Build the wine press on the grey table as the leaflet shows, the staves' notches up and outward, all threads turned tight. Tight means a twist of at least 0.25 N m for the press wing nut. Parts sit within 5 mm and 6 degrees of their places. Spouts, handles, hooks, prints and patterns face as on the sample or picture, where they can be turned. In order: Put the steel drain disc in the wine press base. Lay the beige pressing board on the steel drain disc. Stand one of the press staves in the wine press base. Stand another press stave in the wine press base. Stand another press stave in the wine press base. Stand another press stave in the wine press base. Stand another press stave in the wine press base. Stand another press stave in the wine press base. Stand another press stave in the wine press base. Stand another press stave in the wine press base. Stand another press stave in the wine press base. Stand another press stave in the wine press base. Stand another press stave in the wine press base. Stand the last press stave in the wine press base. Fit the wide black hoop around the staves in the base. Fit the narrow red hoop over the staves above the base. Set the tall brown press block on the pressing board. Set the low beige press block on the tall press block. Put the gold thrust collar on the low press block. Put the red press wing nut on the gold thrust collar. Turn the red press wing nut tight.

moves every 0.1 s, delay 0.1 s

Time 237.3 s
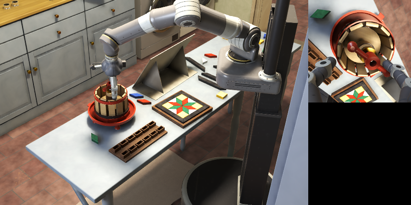C536 R451795688497599513480486597105t500436676i530625657m500563678r470622659e532677645

Rm500499500
hold
hold
hold
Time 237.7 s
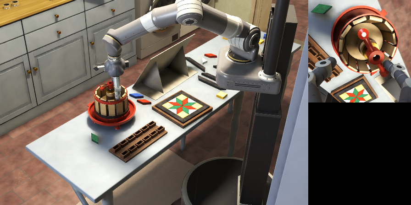C536 R452795688497599513479486597105t500436676i530625657m500564678r470622659e533676645

R511500491500497500500
R522500481500495500500m500498500
R520500472500494500500
R509500469501493500500
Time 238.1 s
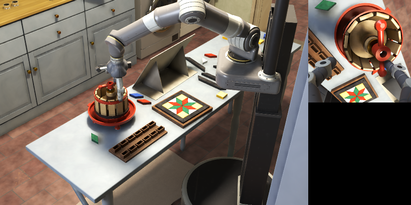C536 R457795684497599513476487596106t500436676i530625657m500565678r470622659e536673643

R494501471500493500500m500496501
R484501476500494500500
R477501486500494500500m500496501
R473501496500493500500m500497500
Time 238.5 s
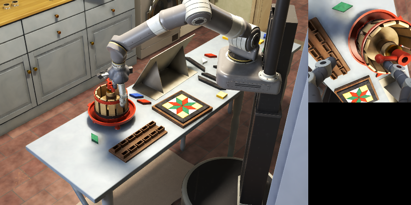C536 R456795672495599513466486593104t500436676i530625657m500563678r470622659e539673639

R473501509499493500500
R477500521499493500500
R487500529500493500500m500502500
R497500533500493501500
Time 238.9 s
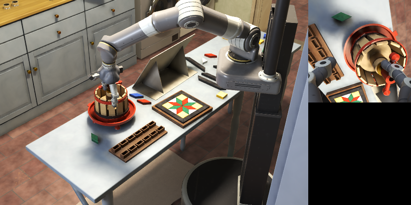C536 R445795674495599513457486589100t500436676i530625657m500559678r470622659e532678644

R509500532499493501500m500504500e499489515
R520500530500494500500m500505500e505484512
R529500521500494500500e511479509
R534500510500494500500m500504500
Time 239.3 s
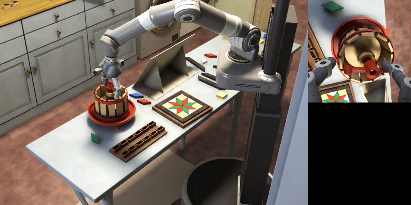C536 R448796688493599512447486584102t500436676i530625657m500560678r470622659e531674651

R534500498500494500500
R531500486500494500500m500500499
R522501477500494499500
R512501472501494499500
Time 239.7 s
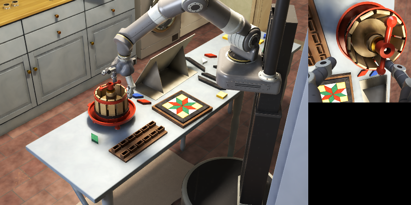C536 R462796688491599511439486578107t500436676i530625657m500566678r470622659e539664652

R499501471501493499500m500496500
R489501474500493500500
R479501482500493500500m500495501
R473500492500493500500
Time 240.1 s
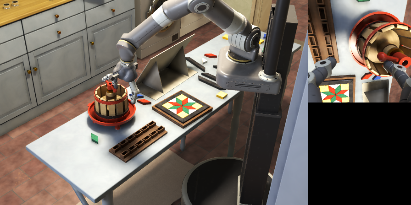C536 R463796676490599511432486572105t500436676i530625657m500564677r470622659e542664647

R472500504499493500500
R474500516499494500500
R481501527499494500500
R490501533500493500500m500503500
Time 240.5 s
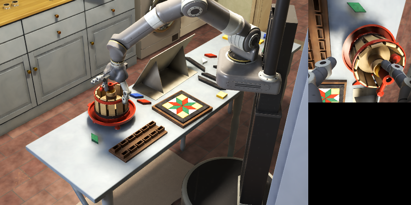C536 R451796677490599509425486564100t500436676i530625657m500559678r470622659e535669650

R502500535500493501500
R514500532500494501500m500504500
R525500527500494500500m500504500
R531500518500494500500e511482512
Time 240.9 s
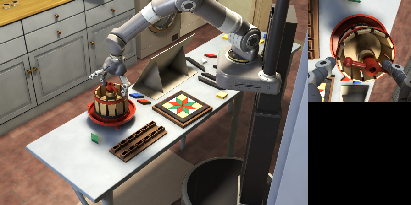C536 R451797691488599508418486556103t500435676i530625657m500561678r470622659e532666660

R533500505500494500500e515482506
R532500492500494500500e517483501
R526500482500494499500e516488495
R517501475500495499500m500497500
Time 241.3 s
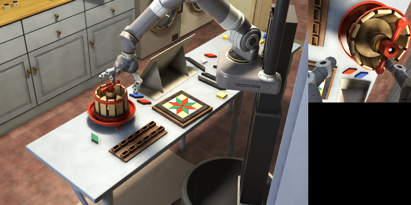C536 R465797694487599507413485547107t500436676i530625657m500566678r470622659e538658664

R503501470500497499500
R491501470m500496500
R480501475m500496500
R474501483
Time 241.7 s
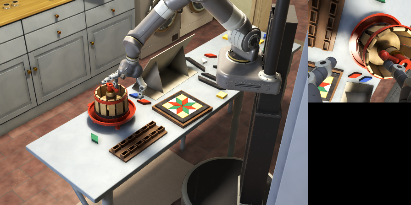C536 R467797682487599506411486543104t500436676i530625657m500564678r470622659e542657659

R472500495
R474500505
R479500511
R485500513m500503500
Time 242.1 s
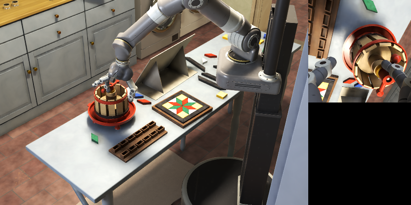C536 R456797679488599506411487543101t500436676i530625657m500560678r470622659e536664656

R491500512
R495501511m500507499
R497501509m500511499
Rm500513499
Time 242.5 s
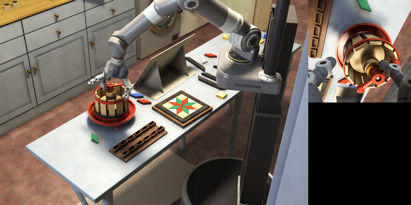C536 R452797682488599506410486542094t500435676i530625657m500553678r470622659e533665659

R499501507m500516499
Rm500518499
Rm500520499
Rm500522499
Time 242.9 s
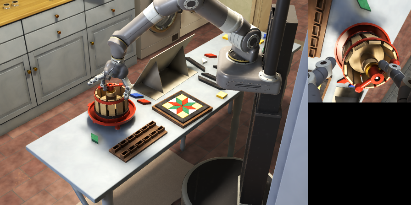C536 R452797683487599506410486542094t500435676i530625657m500553678r470622659e533665659

R500501505m500523498
R501501501m500524498
R504500497m500525497
R507500495500501500500m500523497
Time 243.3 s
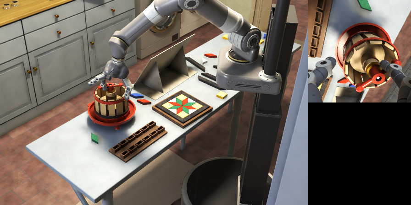C536 R452797682487599506410486542100t500435676i530625657m500558679r470622659e534665659

R508495494
R508482494m500512497
R508470497m500504498
R505459498m500488502
